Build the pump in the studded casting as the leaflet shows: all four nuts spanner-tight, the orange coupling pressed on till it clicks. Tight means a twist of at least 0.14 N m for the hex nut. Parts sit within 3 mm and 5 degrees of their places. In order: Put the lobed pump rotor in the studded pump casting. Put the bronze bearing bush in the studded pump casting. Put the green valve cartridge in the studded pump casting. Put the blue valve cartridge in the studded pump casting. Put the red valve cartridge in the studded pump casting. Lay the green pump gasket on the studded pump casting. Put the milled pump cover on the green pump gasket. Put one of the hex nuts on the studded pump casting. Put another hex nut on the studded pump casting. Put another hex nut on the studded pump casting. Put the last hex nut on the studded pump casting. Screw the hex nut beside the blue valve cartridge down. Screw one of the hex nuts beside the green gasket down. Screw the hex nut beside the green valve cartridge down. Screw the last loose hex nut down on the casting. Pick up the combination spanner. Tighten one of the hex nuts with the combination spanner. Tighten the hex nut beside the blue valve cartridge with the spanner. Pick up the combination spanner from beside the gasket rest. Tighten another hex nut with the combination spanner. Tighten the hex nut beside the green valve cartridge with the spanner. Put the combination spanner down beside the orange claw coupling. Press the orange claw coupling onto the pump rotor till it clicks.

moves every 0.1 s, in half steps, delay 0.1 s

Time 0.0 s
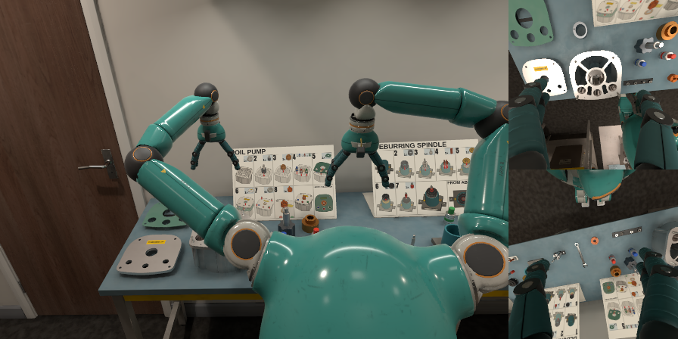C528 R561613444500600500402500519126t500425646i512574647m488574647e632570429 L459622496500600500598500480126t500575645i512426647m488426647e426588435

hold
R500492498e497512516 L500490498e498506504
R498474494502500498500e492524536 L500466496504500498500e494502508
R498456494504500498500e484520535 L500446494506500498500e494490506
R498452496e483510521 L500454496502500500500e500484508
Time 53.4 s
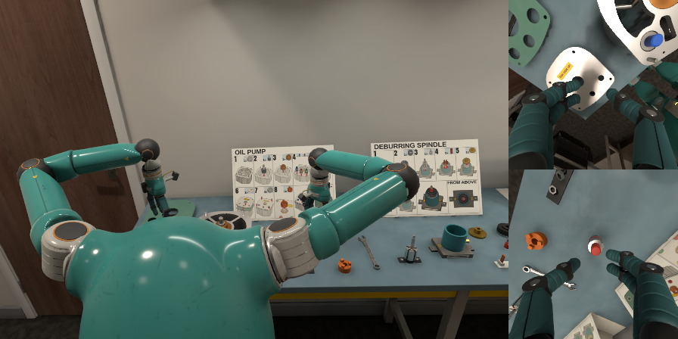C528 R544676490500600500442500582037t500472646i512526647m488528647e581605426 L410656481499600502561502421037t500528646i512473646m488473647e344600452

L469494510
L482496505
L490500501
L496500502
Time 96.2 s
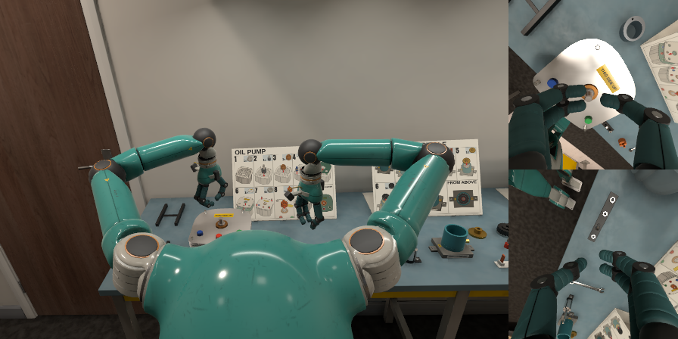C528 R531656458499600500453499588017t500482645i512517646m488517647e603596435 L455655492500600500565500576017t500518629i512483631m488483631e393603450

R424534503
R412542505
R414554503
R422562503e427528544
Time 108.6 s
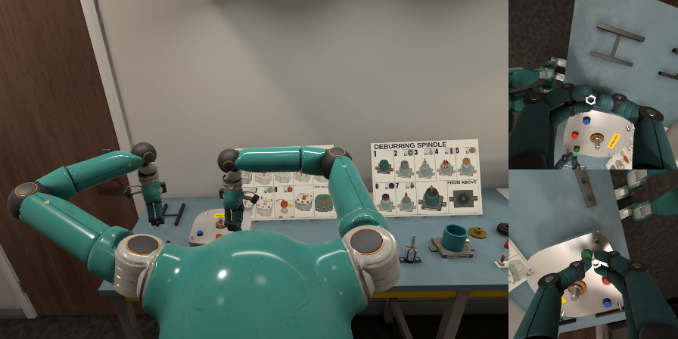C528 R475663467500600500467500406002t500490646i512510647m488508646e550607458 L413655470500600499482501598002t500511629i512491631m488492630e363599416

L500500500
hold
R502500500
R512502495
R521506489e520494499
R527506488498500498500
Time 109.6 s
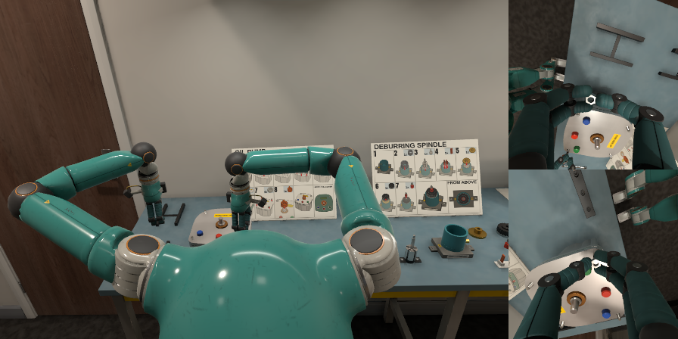C528 R481665464501600499467500406002t500490646i512510647m488508646e555607458 L413655470500600499482501598002t500511629i512491631m488492630e363599416

R500506500
R500506500
R500506500
R500506500
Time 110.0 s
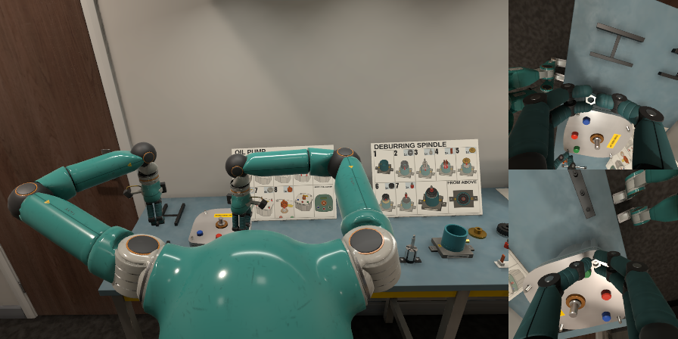C528 R481666464501600499467500406002t500490646i512510647m488508646e555607458 L413655470500600499482501598002t500511629i512491631m488492630e363599416

R500506500
R500504500
R500504500
R500506500
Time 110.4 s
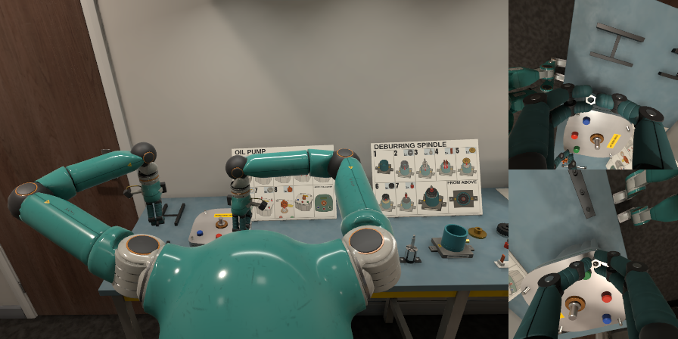C528 R481667464501600499467500406002t500490646i512510647m488508646e555608458 L413655470500600499482501598002t500511629i512491631m488492630e363599416

R500506500
R500506500
R500506500
hold
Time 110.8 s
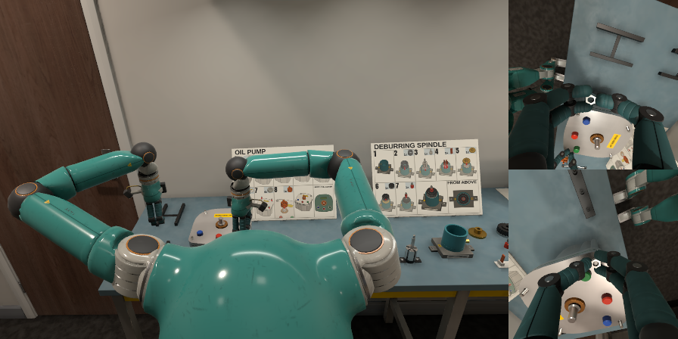C528 R481669464501600499467500406002t500490646i512510647m488508646e555609458 L413655470500600499482501598002t500511629i512491631m488492630e363599416

hold
Rm500496499
Rt500502498i500498499m500499499
R500500500t500496500i500503500m500504500
Rt500492500i500507500m500508500
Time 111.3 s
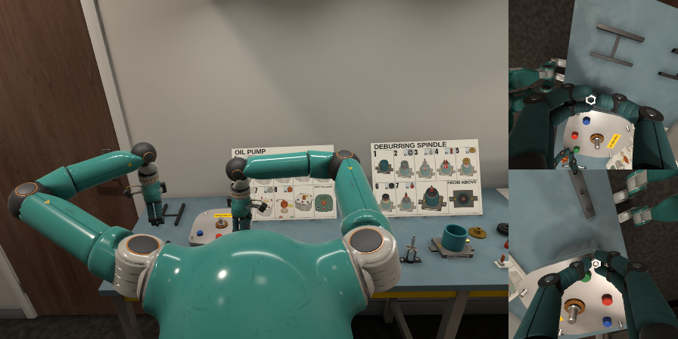C528 R481669464501600499467500406002t500490645i512510647m488509647e555609458 L413655470500600499482501598002t500511629i512491631m488492630e363599416

Rt500492500i500507500m500508500
Rt500493500i500506500
Rt500497500i500503500
Ri500501500
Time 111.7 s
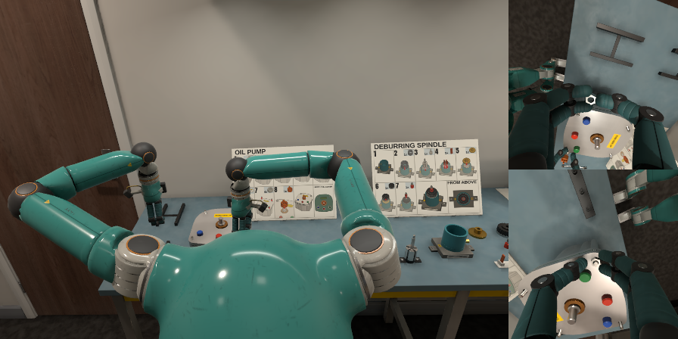C528 R481669464501600499467500406017t500482645i512516647m488516646e555609458 L413655470500600499482501598002t500511629i512491631m488492630e363599416

Rt500501500
hold
R500498500
hold
R500496500 L504500500
R500492500 L528510498
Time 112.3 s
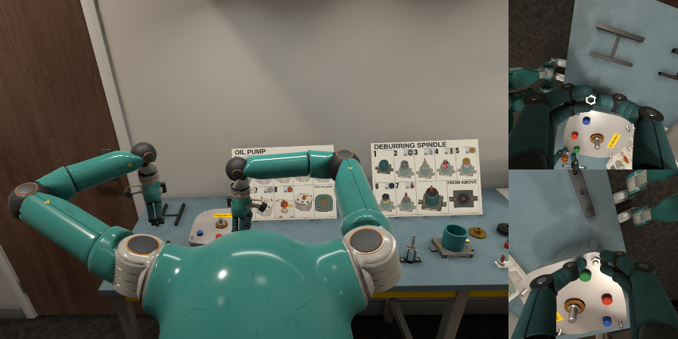C528 R481669464501600499467500406018t500482645i512517647m488517646e555609458 L413655470500600499482501598002t500511629i512491631m488492630e363599416

R502484500 L556522495e516500533
R516476499 L581530493500502500500
R532470498500496500500 L593532492
R560482496500484500500 L587534489500502500500
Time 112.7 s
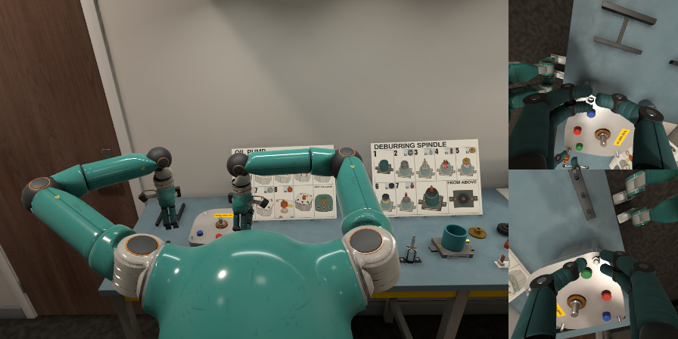C528 R484664464501600499467500406018t500482645i512517647m488517646e557607458 L426660469500600500483500599002t500511629i512491631m488492630e366600422

R587498493500472500500 L573528492500502498500
R599510492500466500500 L557520493500502498500
R599514492498462500500e596506472 L540514496
R599514492498460500500 L522510497
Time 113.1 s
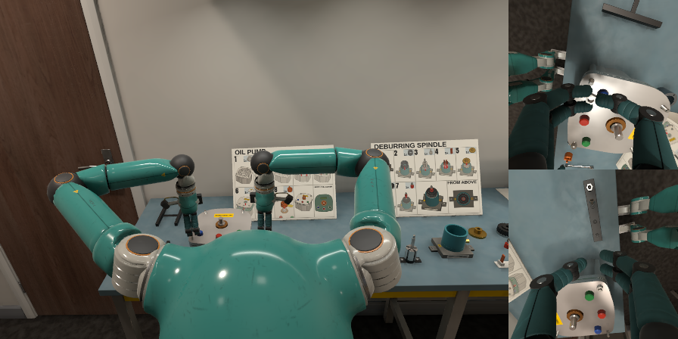C528 R502664462500600500488500401018t500482645i512517647m488517646e574608455 L441666467500600500484500599002t500511629i512491631m488492630e374603434

R599518492500458500500 L512504499
R593528494500458500500
R586540495498460498500 L502500500
R566560496498462498500
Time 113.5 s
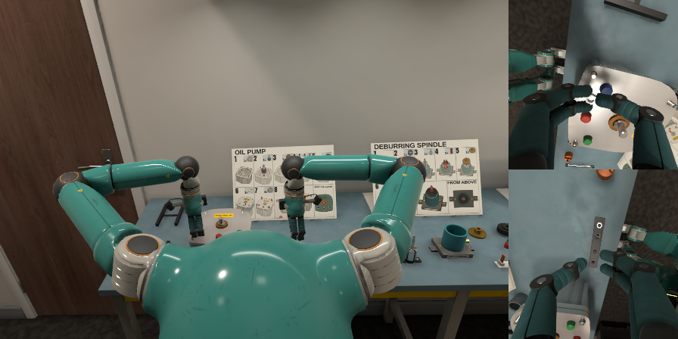C528 R523669461500600500519500402018t500482645i512517647m488517646e594610446 L444667467500600500484500599002t500511629i512491631m488492630e376604436

R542576497500462498500
R520576497500468500500e515532491
R506566500500476500500
R500550500
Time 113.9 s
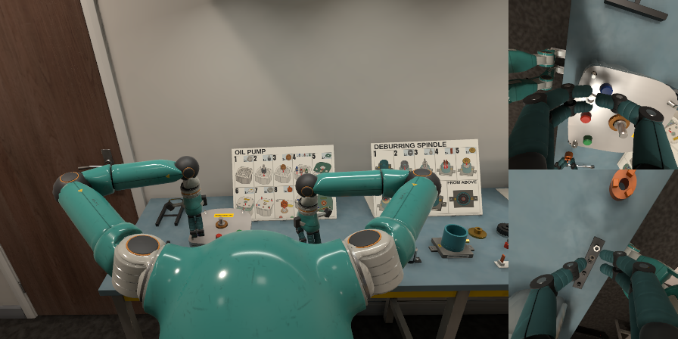C528 R531685460500600500544499410018t500482645i512517647m488517646e602617440 L444667467501600500484500599002t500511629i512491631m488492630e376604436

R500536500
R500522500500500500500
R500512500 Lt500498500i500504497m500502500
R500504500
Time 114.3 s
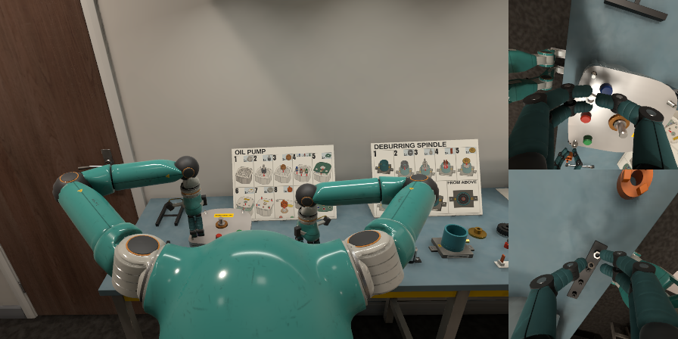C528 R531692460500600500547499412018t500482645i512517647m488517646e602622441 L444667467501600500484500599002t500511629i512491631m488492630e376604436

hold
hold
L488504499
L478508499
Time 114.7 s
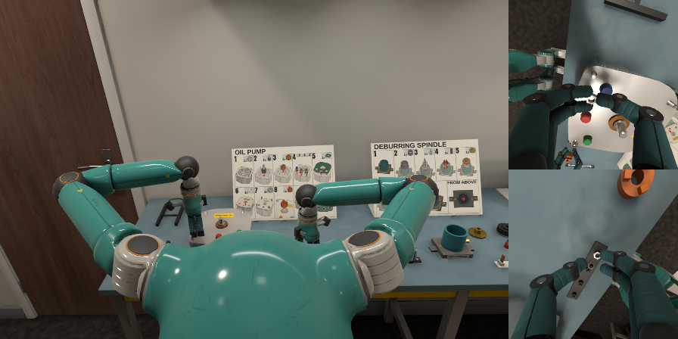C528 R531692460500600500547499411018t500482645i512517647m488517646e602622441 L443667467501600500484500599002t500511630i512491630m488493631e376604436

L474508498502500498500
L474508498
L484508499
L496508500t500497498i500502499
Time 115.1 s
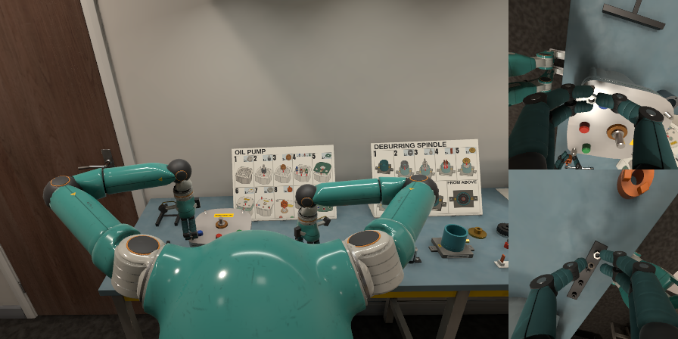C528 R531692460500600500546500411018t500482645i512517647m488517646e602622441 L438669467501600501484500599002t500511630i512491630m488493631e372605432

L500508500
L500506500
L500506500
L500506500
